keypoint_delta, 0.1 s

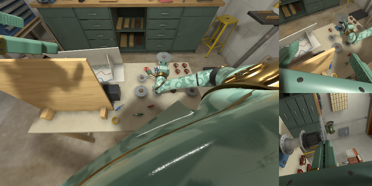R 168 483 556, 22 -2 98, 0 -100 -2, 2. L -227 114 218, 38 61 69, 80 15 -58, 110. Base. Camera 620, 0 85 53, 100 0 0

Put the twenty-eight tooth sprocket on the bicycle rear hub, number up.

R499506500500495500501504500 L500500500 B500500500
